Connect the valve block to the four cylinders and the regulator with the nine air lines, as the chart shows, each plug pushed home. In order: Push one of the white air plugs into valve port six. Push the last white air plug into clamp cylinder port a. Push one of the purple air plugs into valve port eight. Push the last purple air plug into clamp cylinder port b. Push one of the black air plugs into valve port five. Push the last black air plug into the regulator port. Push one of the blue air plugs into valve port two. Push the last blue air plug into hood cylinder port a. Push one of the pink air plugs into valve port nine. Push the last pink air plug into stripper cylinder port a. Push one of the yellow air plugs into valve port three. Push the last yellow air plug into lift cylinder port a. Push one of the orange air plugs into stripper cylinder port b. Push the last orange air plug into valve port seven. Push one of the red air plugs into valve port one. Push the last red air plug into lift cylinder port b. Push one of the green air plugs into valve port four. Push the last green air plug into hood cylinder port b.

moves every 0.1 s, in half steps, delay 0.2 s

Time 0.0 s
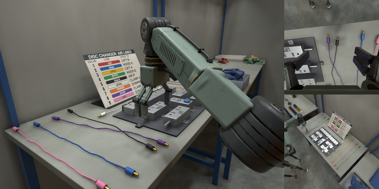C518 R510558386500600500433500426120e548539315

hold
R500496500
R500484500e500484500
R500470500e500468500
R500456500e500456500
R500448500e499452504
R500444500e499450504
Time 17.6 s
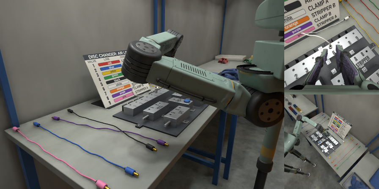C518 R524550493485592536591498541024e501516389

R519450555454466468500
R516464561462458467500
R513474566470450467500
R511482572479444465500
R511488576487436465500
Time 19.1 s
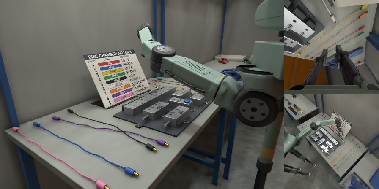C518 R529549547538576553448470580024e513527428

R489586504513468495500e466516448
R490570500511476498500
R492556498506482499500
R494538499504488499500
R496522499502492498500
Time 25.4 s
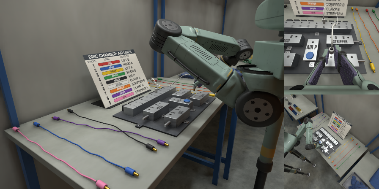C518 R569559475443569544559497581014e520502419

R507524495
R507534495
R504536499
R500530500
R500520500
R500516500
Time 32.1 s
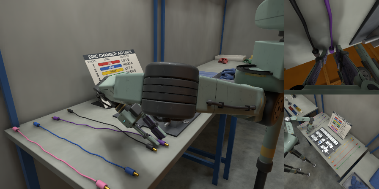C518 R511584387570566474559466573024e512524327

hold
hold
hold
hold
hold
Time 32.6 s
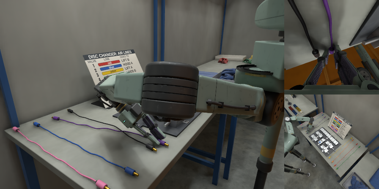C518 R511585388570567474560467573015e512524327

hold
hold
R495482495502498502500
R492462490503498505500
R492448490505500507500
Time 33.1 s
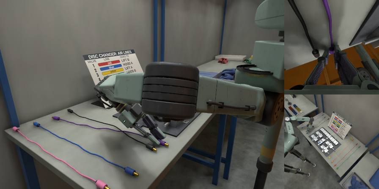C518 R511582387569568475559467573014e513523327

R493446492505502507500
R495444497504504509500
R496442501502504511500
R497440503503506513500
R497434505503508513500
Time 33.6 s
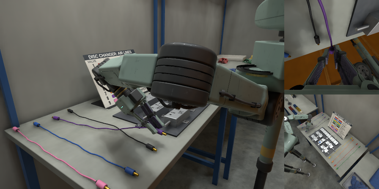C518 R509569386563574476563469571014e518515325

R499418514506510518500e527448510
R500408531510510522500e523448515
R504412560515512528500e506468522
R508428588518512530500e479496530
R511446613522510531500e464504545
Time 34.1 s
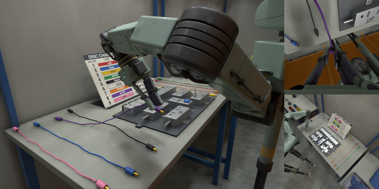C518 R509549393546586477574476563014e523504327

R514462626523506527500e455510556
R517476634525506526500e453510566
R517488634526506524500e459506569
R517492634526506524500e456512574
R518494639528506524500e458514583
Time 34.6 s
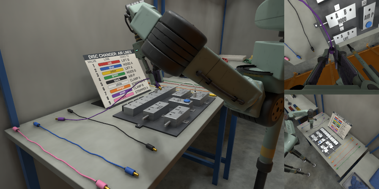C518 R513539427520598495584486552014e513504342

R517496641530506525500e459522589
R516496636528506522500e469518589
R518494639530508523500e470524596
R519494641530508523500e478520595
R518496639530508523500e481528598
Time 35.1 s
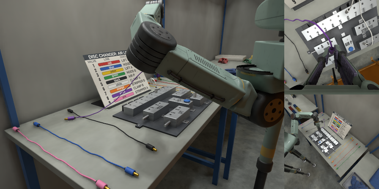C518 R518537463500598518589492544014e504508366

R518498639530508521500e488528596
R520504639532508521500e488540596
R523512634534508522500e494536585
R527532622535510520500
R528550608535510518500
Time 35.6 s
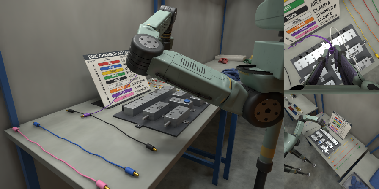C518 R523537494486590541593498537014e501515391

R529568578534508513500
R529578547530506511500
R527578528525504507500
R521564519517504506500
R514546513512502502500
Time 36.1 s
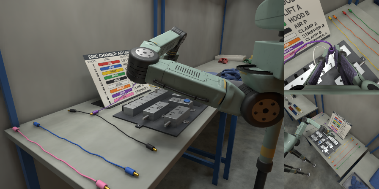C518 R530554513479573565595500531014e499525396

R509530508508502502500
R505516503
hold
hold
hold
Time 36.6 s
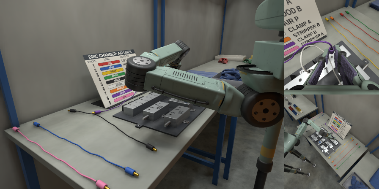C518 R532560514479570569595499530014e498529396

hold
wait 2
R503512497
R506524493
R505534495
R502536498
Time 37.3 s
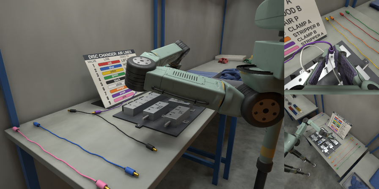C518 R532561514479570568595500530014e498531396

R500532500
R500522500
R500516500
R500518500
R500522500
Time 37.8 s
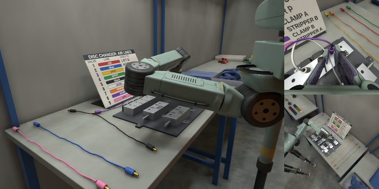C518 R533569514479569569595500530015e497534396

R500524500496500499500
R500522500487500495500
R500522502477500493500
R499518504471500490500
R500518502471500490500
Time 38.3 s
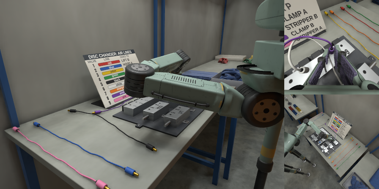C518 R533571514480573565596500530015e497534397

R500520502481500494500
R500524502
hold
hold
hold
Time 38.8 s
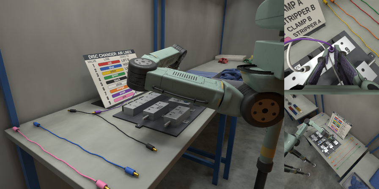C518 R533571514482581557596500530015e499531401

hold
R500514502
R500506500
R500504500
R502502500496500499510
R502502500498500500509
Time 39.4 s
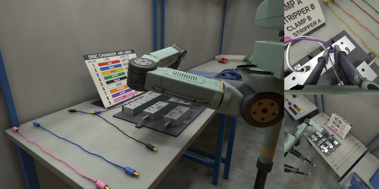C518 R533571514483582555596500530014e499531401

hold
hold
R500496498
R502478488
R505454477
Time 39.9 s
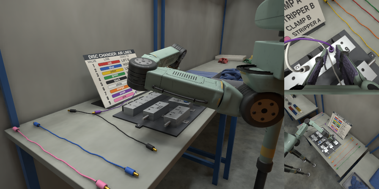C518 R533571514483582555595500530024e499531402

R502428470496500499500
R496414472493500496500
R479406485487500495500
R458408493479504493500
R431426487471514492500e513478517
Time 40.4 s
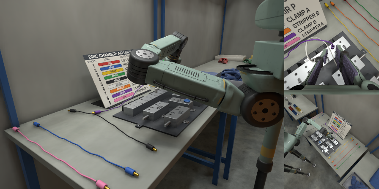C518 R532553508485585551595500530024e501522398

R408448470467526491500
R391476453467536491500
R385494443467544493500
R383508436468546495500
R383514434467546499500
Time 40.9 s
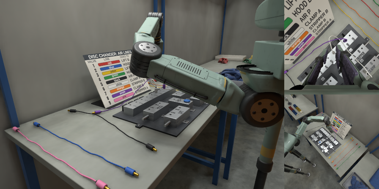C518 R508541499501596527600498505024e502519400

R382516432467546503500
R385514435468548506500
R381514434468548507500e522476533
R383514436467546511500e529466537
R382516432466548515500e527474536
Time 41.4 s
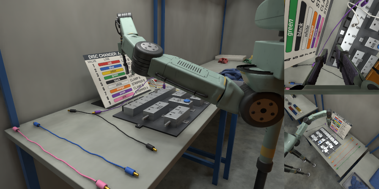C518 R475545481505600494592493461024e505518406

R385526433463550519500e516494532
R391546434459550522500e503512515
R406562441456546525500
R434576453457538528500
R460582465462530527500
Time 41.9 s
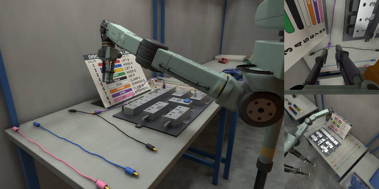C518 R449555464481591464570487429024e507517412

R480576477468522524500
R489562485474516517500
R494542491483510513500
R495528493490508508500
R499512496495504505500
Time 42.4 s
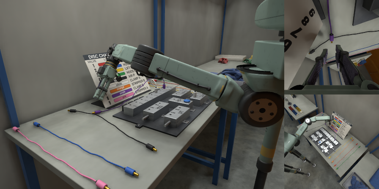C518 R445570460461577449561480423024e504522408

R500504498
hold
hold
hold
R504520499494498507500
R509542498489496514500
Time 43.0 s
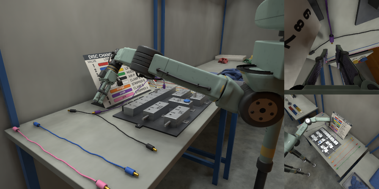C518 R444572459458574448560480423024e504522407

R511552496487496514500
R508548493490496510500
R504534493
R503524497
R500512498500500502500
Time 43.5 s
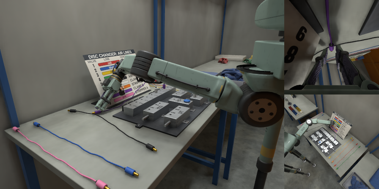C518 R446583458454566441564479426024e503527410

hold
hold
R500500500500500498476
hold
hold
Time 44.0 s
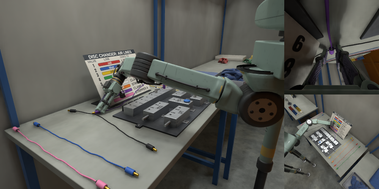C518 R446584458454566441564479426020e503528409

hold
hold
hold
hold
hold
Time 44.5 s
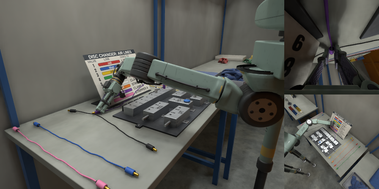C518 R446584458454566441564479426014e503528409

R499482506502498498500
R498462510505498495500
R498446508507498495500
R500444502507496495500
R498446498507494495500
R499444494507492495500
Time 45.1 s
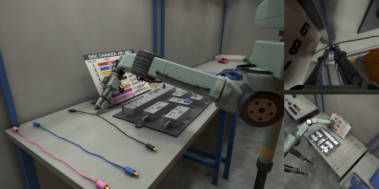C518 R446576459456569443565480426014e504523410

R500442492507492495500
R501436488508492493500
R507420487512490492500
R519408490517486489500
R549410502524484485500e525440489
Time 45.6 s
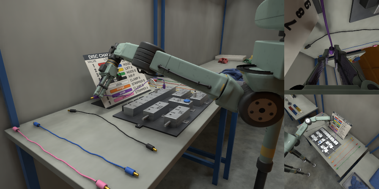C518 R446558457465577446569482430014e506516408

R581426515529484480500e529432480
R607444527531486478500e524438466
R621462536534486476500
R622480540531488478500
R628488543531490478500
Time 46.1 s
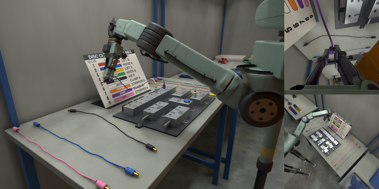C518 R468541461485592464575487435014e511502401

R630494544531490478500e488502459
R630496544532492476500e477522464
R629498546532492476500e478526469
R629496546531492478500e474536478
R631494546533492478500e475536482
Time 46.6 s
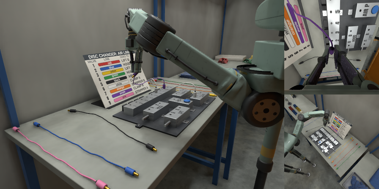C518 R497538471502599488578491438014e509502391

R629494546533494478500e473544490
R627494545533494478500e476548499
R629494546533494480500e479542502
R629496546533494480500e481548514
R628496543533494480500e481552523
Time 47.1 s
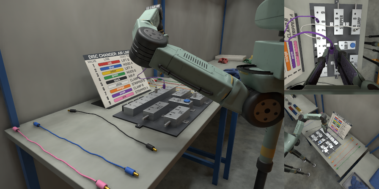C518 R534537484520596520580495441014e503512390

R628502543535494479500
R626508541535494479500
R618530533537492479500
R605550524537492479500
R572568507533492480500
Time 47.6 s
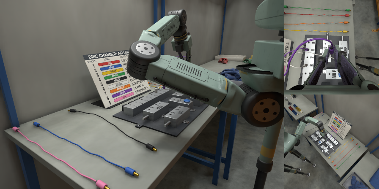C518 R566539494533582548584499445014e500521394

R542578495526494483500
R523576487519494486500
R515562487514494491500e487550473
R510542492509496494500e493536484
R507530495
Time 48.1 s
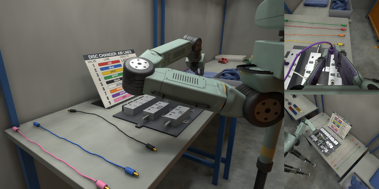C518 R577555494538566565587499450014e495534386

R505516497502500498500
hold
hold
hold
hold
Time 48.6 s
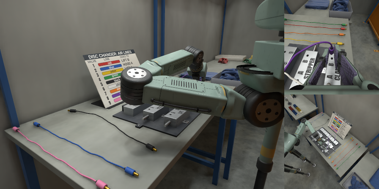C518 R578560493539562568587499451014e495537385

R499510494
R499522487
R498532489
R499536496
R500530500
R500520500
R500516500
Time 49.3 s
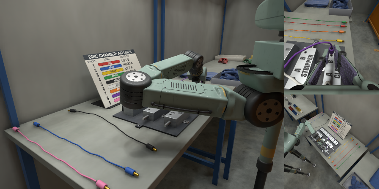C518 R578567491539562568587499451014e494541383

R500518500
R500520500
R500524500498500502500
R500520500486500507500
R500518502473500513500
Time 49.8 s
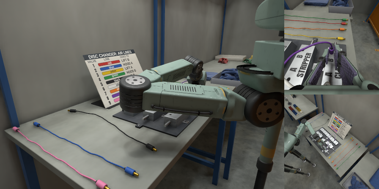C518 R578570491539561568587499451014e494543382

R501514504468500518500
R502514502468500518500
R502518502479500512500
R502522500489500506500
hold
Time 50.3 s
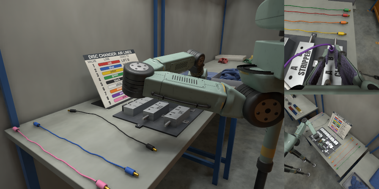C518 R578571491532577555587499451015e497530392

hold
R500512500
R500504500
R500500500
R500498500498500502510
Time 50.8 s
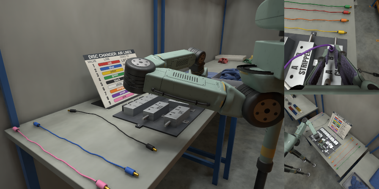C518 R578571491531578554587499451014e497530393

R500498500498500500509
hold
hold
R498496498
R492480488
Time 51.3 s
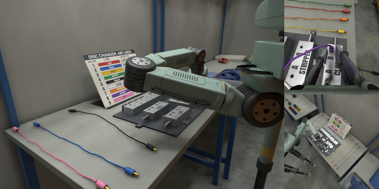C518 R578571491531579553587498451024e497529393

R486460479500498502500
R481436472497490503500
R482422470493478505500
R487412477485460505500e527420500
R491414486478446506500e533430538
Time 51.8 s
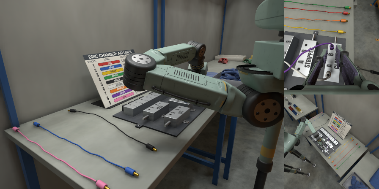C518 R575561487527580553589499455024e499522387

R497422495478440506500e534452571
R498432500479442504500e534468581
R498446500482452500500e532478572
R498458500485462501500e527484557
R500470500490472500500e520490541
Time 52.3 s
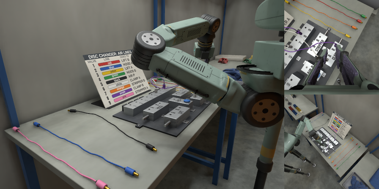C518 R573541484501589545600499500024e507510401

R502480500494480501500e516492530
R500492500496490501500
hold
R500500500
hold
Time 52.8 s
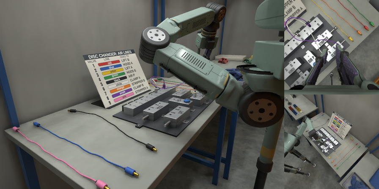C518 R573535484493592538598500519024e510508408

hold
B501504500
B504509500
B507516500
B510522500
B512528500
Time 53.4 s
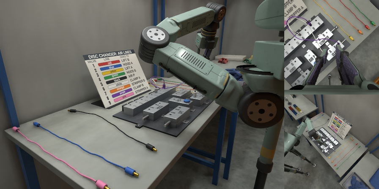C518 R570535480493592538598500519024e508508405

B515534500
B517537500
B518539500
B519542499
B519544499
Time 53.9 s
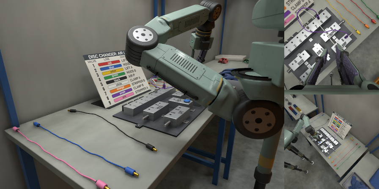C518 R558535464493592538598500519024e497508390

B518543500
B518541501
B517538500
B516535500
B514531500
